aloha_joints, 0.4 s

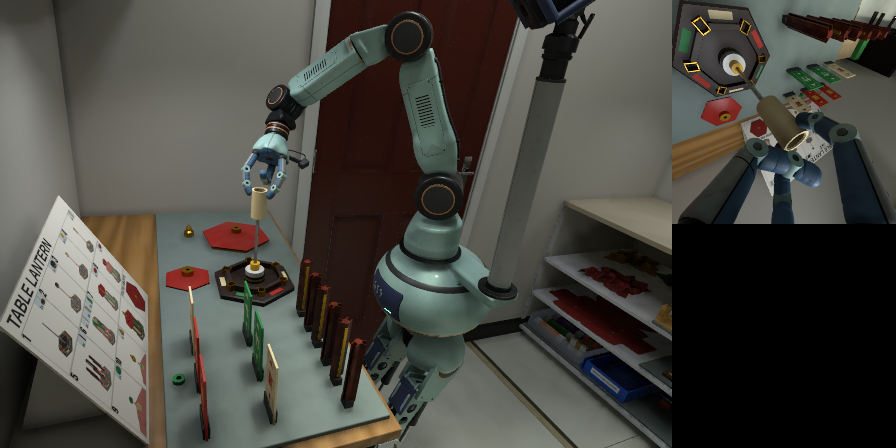R joints 37 13 114 50 66 -126, 421 -112 262, 34 57 -75, 36 66 66, 37, tips 0 28 103, 23 11 149, -23 10 149. Torso joints 310. Base. Camera 664 823 626, -40 -82 -40, -92 38 13
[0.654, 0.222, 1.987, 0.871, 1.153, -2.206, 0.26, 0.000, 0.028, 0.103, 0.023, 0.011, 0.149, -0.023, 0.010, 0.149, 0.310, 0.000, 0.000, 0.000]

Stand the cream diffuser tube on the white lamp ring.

[0.642, 0.374, 2.062, 0.973, 1.006, -2.405, 0.15, 0.000, 0.028, 0.103, 0.013, 0.008, 0.146, -0.013, 0.008, 0.146, 0.310, 0.000, 0.000, 0.000]
